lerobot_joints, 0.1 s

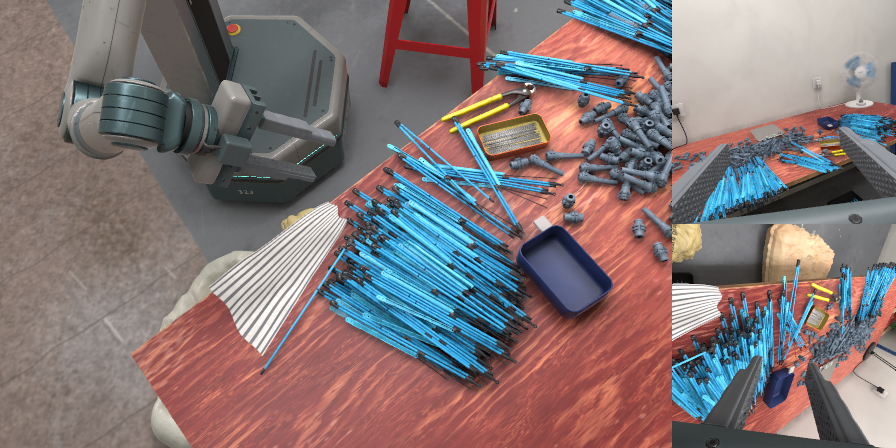R joints -24 48 74 108 91 -97 37, 357 -675 204, 71 24 -66, 49 50 72, 52. L joints 31 29 -9 117 -91 61 -27, 617 101 306, 39 -92 -7, -92 -40 0, 128. Torso joints 585. Camera 500 -1141 913, -13 45 -88, 99 10 -9
{"right_j1.pos": -24.2, "right_j2.pos": 47.8, "right_j3.pos": 73.6, "right_j4.pos": 108.0, "right_j5.pos": 90.7, "right_j6.pos": -96.6, "right_j7.pos": 37.2, "right_grip.pos": 40, "left_j1.pos": 30.9, "left_j2.pos": 28.6, "left_j3.pos": -8.6, "left_j4.pos": 117.3, "left_j5.pos": -91.1, "left_j6.pos": 61.0, "left_j7.pos": -27.2, "left_grip.pos": 100, "t1.pos": 584.5}

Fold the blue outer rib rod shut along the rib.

{"right_j1.pos": -27.1, "right_j2.pos": 50.1, "right_j3.pos": 73.2, "right_j4.pos": 107.9, "right_j5.pos": 86.4, "right_j6.pos": -97.6, "right_j7.pos": 18.9, "right_grip.pos": 33, "left_j1.pos": 30.9, "left_j2.pos": 28.6, "left_j3.pos": -8.6, "left_j4.pos": 117.3, "left_j5.pos": -91.1, "left_j6.pos": 61.0, "left_j7.pos": -27.2, "left_grip.pos": 100, "t1.pos": 584.4}
